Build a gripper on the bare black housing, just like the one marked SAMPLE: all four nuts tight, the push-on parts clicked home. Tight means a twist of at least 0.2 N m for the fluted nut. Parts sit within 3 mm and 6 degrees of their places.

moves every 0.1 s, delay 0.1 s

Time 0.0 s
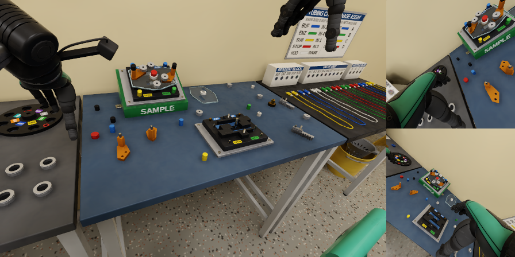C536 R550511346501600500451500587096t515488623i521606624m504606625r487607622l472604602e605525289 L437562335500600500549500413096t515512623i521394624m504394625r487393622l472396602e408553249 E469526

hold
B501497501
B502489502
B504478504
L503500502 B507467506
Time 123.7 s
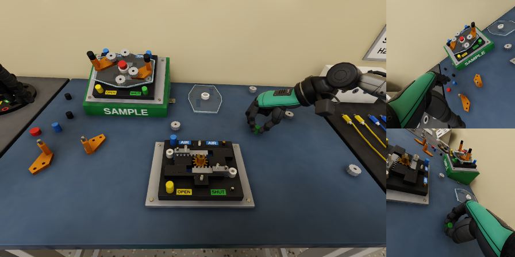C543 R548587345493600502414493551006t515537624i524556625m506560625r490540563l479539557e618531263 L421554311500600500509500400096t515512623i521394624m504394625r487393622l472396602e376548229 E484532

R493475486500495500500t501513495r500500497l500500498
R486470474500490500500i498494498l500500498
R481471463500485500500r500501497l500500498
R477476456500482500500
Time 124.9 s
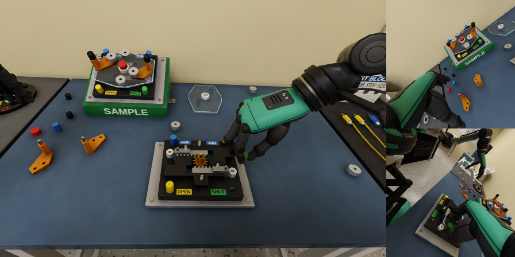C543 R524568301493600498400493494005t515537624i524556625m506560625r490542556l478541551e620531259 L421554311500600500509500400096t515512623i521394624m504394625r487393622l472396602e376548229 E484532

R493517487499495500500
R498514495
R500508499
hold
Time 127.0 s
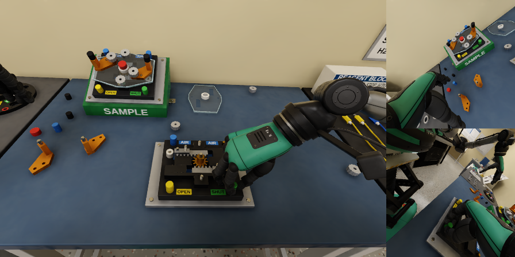C543 R521580294492600497402492484004t516537624i524555625m506559625r490543556l478542551e620532259 L421554311500600500509500400096t515512623i521394624m504394625r487393622l472396602e376548229 E484532

R499510500
R500510501m499490496
R500508501499500499500
R499501501
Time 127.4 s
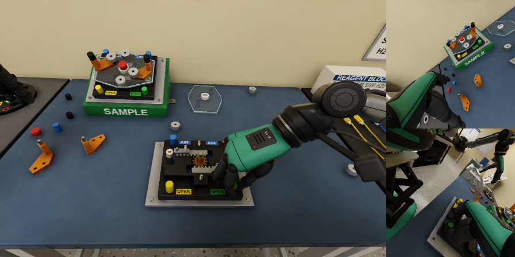C543 R521581294492600497402492484003t516538624i524553625m506559624r490543556l478542551e619533259 L421554311500600500509500400096t515512623i521394624m504394625r487393622l472396602e376548229 E484532

R499495501
R499494500
Rt502522491
Rt502520492i497491496
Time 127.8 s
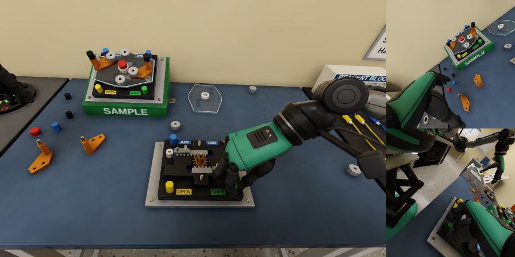C543 R521580294493600496402493484003t516538624i524554625m506559625r490543556l478542551e619532259 L421554311500600500509500400096t515512623i521394624m504394625r487393622l472396602e376548228 E484532

Rt502518493i497493497m500490496
Rt501514495i498495498m500493497
R499497501t500505498i500498499m500498499
R499499501500499501500t501500500i501500500m500501500
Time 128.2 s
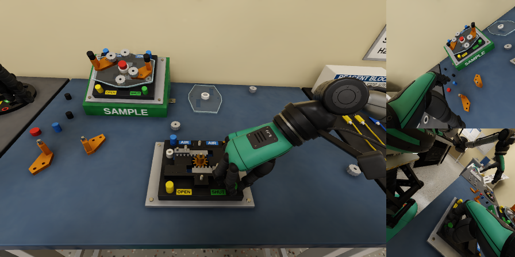C543 R521580294493600496402493484004t515537624i524554625m506559625r490543556l478542551e620532259 L421553311500600500509500400096t515512623i521394624m504394625r487393622l472396602e376548229 E484532

Rt500499500i500501500m500501500
Rt500499500i500502500m500502500
Rt500499500i500503500m500503500
Rt500496500i500507500m500505500r500499501l500499501
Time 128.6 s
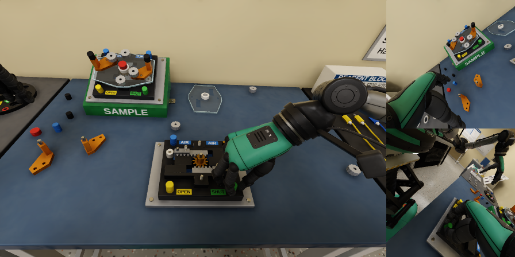C543 R521580294492600496402492483009t516535625i525556625m505561625r490543556l478542551e619532259 L421554311500600500509500400096t515512623i521394624m504394625r487393622l472396602e376548229 E484532

Rt499495500i500508500m500503500r500499502l500500503
Ri499506500m501500500r500498506l500499504
R500498500m501499500r500499504l501498506 L499499499
R500492500t500494500i499506500m500504500r500499506 L493498498
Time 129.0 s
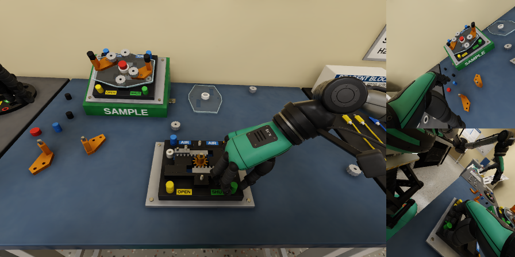C543 R521580294492600496402492483019t515530625i524564625m506564625r490541560l478541554e620532259 L421554311500600500509500400096t515512623i521394624m504394625r487393622l472396602e376548229 E484532

R497484501t500495500m500505500r500499505l501500502 L483497495
R484478505500503499500r500499503l500500502 L468495491
R468476512501507499500r500500502 L456494488
R455480517500510500500r500500501 L448494486
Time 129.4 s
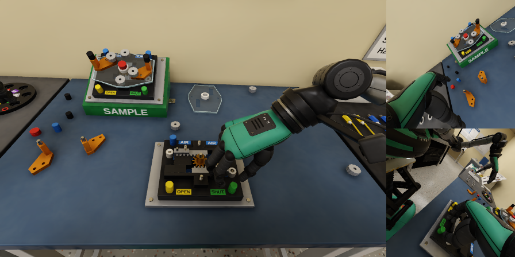C543 R517573296493600496401493486029t515525625i523569625m506569625r490540565l478540558e618530262 L412552308500600500509500400096t515512623i521394624m504394625r487393622l472396602e374547223 E484532

R449487520500511501500l501499501e470475545 L447497486
R446492521500512501500e463472543 L454499487
R446494522501512500500 L463502489
R447497522501513500500 L476506493
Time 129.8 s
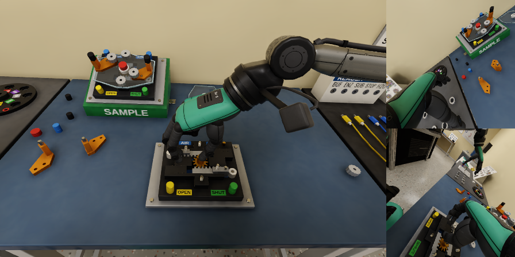C543 R497568304493600497400493501029t515525624i523569625m506569625r490540566l479539560e607521280 L392552303501600500508500400096t515512623i521394624m504394625r487393622l472396602e371539207 E484532

R446498522501513501500 L487507497
R446499522501512501500e452479527 L495505499
R446500522501512501500e447479523 L499502499
R446501522501513501500e446480518
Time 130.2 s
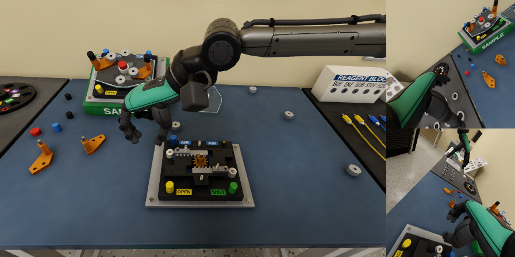C543 R475568313493600499402494518029t515525624i523569625m506569625r490540566l479539560e588512294 L387554302500600500509500400096t515512623i521394624m504394625r487393622l472396602e371535200 E484532

R446502521501513501500
R446503522501512501500
R446504522501512501500
R447505522501513500500e441497504
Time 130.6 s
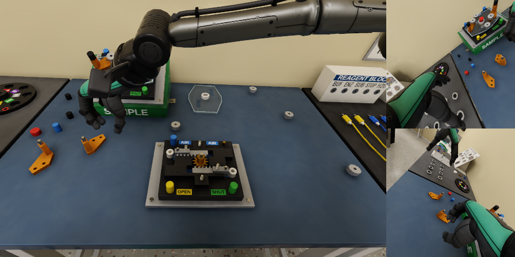C543 R453569322493600500406494534029t515525624i523569625m506569625r490540566l479539560e565506301 L387554302500600500509500400096t515512623i521394624m504394625r487393622l472396602e371535200 E484532

R447506522501513500500e441500500
R447508522501512501500e439505497
R447510522501512501500
R449512522501512500500 L500500500
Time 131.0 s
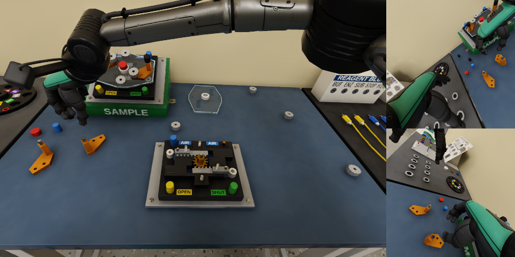C543 R431572331493600501413494549029t515525624i523569625m506569625r490540566l479539560e541507302 L387554302500600500509500400096t515512623i521394624m504394625r487393622l472396602e371535200 E484532

R452515521502512500500e445531489
R461518517502509501500e457536490
R473522513501507501500e468538492
R487520508501504500500e481528495
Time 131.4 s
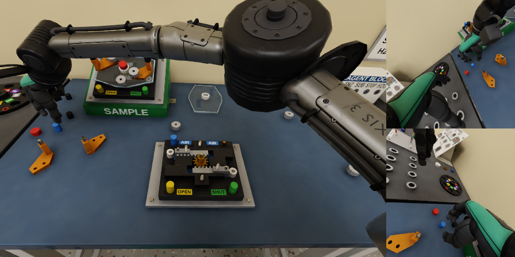C543 R413578338494600502421494561029t515525624i523569625m506569625r490540566l479539560e519518298 L387554302500600500509500400096t515512623i521394624m504394625r487393622l472396602e371535200 E484532

R496516504e493517498
R501509502
hold
hold
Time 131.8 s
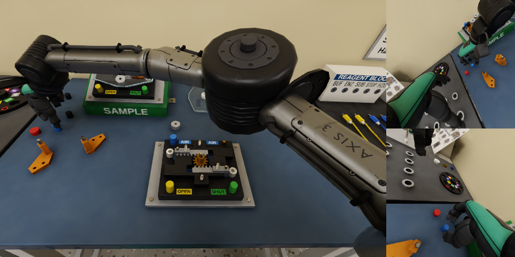C543 R411583339494600503422494562029t515525624i523569625m506569625r490540566l479539560e514526297 L387553302500600500509500400096t515512623i521394624m504394625r487393622l472396602e371535200 E484532

hold
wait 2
R500505500t500506500i500496500m500495500
R500510500500501500500
R500511500i500496500m500495500e500510500
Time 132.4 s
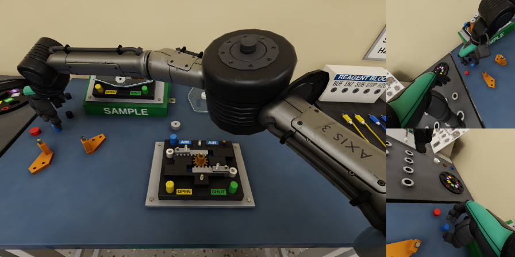C543 R411584339494600503422493563024t515528625i523567625m506567625r490540566l479539560e514526297 L387553302500600500509500400096t515512623i521394624m504394625r487393622l472396602e371535200 E484532

R500508500t500505500i500496500m500495500e501511501
R500504501t500504500i500496500m500495500
Rt500505500i500496500m500495500
R500499500t500505500i500496500m500495500
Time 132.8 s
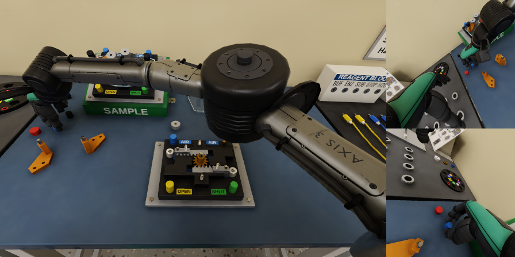C543 R411587339494600503423493563013t515533625i523562625m506560626r490540566l479539560e514530297 L387553302500600500509500400096t515512623i521394624m504394625r487393622l472396602e371535200 E484532

Rt500500499i500496500m500499499
Rt500500499i500495500m500500499
Rt500507498i500499499m500496498
R501498500t501513497i500498499m500494498r500500497l500500498
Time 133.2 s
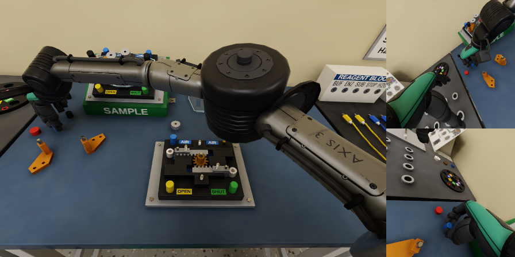C543 R411587339494600503423493563011t515533624i524558626m506559625r490540566l479539560e514530297 L387553302500600500509500400096t515512623i521394624m504394625r487393622l472396602e371535200 E484532

R502492499t501512497i499499499l501500497
R506484499t501511497i499496499m499494498r500500497e510499505
R521477497m499493497r500500497l501501497e528500514
R537475496r500500497e545495520
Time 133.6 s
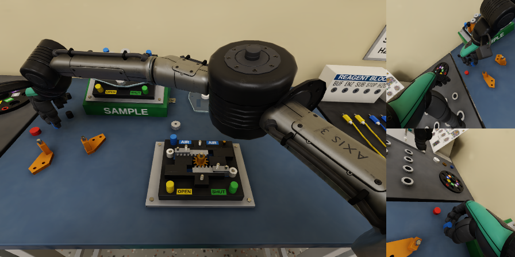C543 R412583339494600503423493563008t516536624i524560625m506559626r490540563l479539557e515529298 L387554302501600500509500400096t515512623i521394624m504394625r487393622l472396602e371535200 E484532

R550476495i499495498r500500497l500500498
R556480493t501512496m500493497r500501497l500500498
R558483492t501514496i499494498m500492497l500500498
R558486492499500500500t501515495r500501497l500501498e561489505
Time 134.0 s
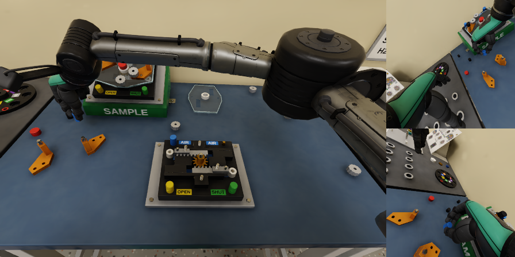C543 R432574337493600504423492563008t516536624i523559625m506558625r490540559l479540554e536526305 L387554302501600500509500400096t515512623i521394624m504394625r487393622l472396602e371535200 E484532

R558488493l500501498
R559490493t500514495r500501498
R560491492l500501499
R560492492
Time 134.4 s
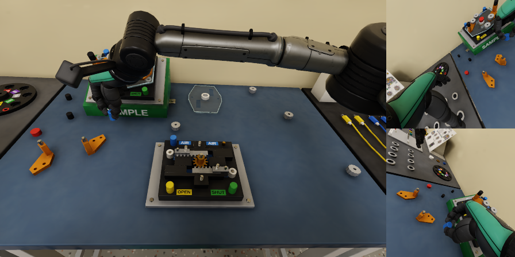C543 R456569334492600504423492564007t516536624i524560625m506559626r490541557l478541552e561523306 L387554302501600500509500400096t515512623i521394624m504394625r487393622l472396602e371535200 E484532

R560493492r499502499e555498482
R559494492e555499477
R559495492e552502473
R560497492e553505467
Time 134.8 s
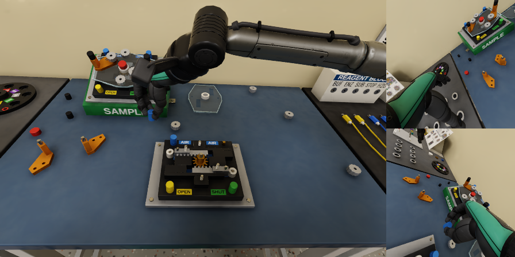C543 R480566330492600504423492564007t516536624i524560625m506559626r490543556l478541551e584523299 L387554302501600500509500400096t515512623i521394624m504394625r487393622l472396602e371535200 E484532

R561499492e551507462
R560500492e547508458
R558504493
R555508493498500500500
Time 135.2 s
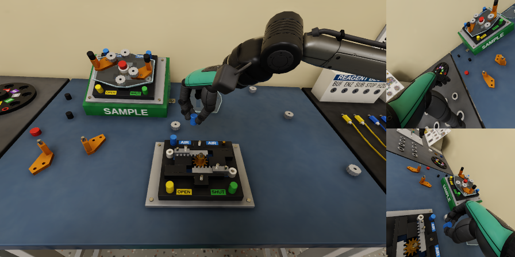C543 R504566327493600504423492564007t516536624i524560625m506559626r490543556l478541551e605526283 L387554302501600500509500400096t515512623i521394624m504394625r487393622l472396602e371535200 E484532

R544514494
R531519496m500491496
R516520498t500511496i499495498m500492496
R506516499t499509497i499496498m500493496
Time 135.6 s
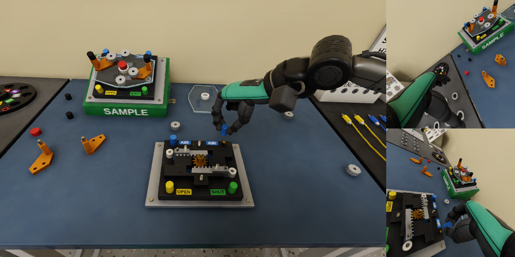C543 R520572325492600502423492564008t516536624i524560625m507559626r490543556l478541551e616530267 L387554302501600500509500400096t515512623i521394624m504394625r487393622l472396602e371535200 E484532

R501508499500500499500i499496499m499493497
R500503500
R500500500
hold
